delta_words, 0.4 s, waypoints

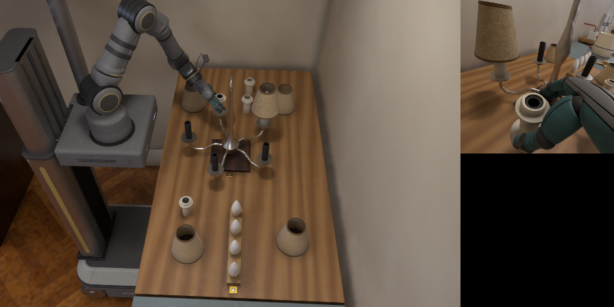R -35 1019 1135, 55 82 17, 31 -1 -95, 58, tips 13 4 104, 18 75 105, 3 74 105. Base. Camera 1165, 0 76 65, 100 -1 0

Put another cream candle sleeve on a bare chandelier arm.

R left 33 up 52 away 4 ccw 1 tipright 2 open 1t500499500i500500500m500500500 B500500500
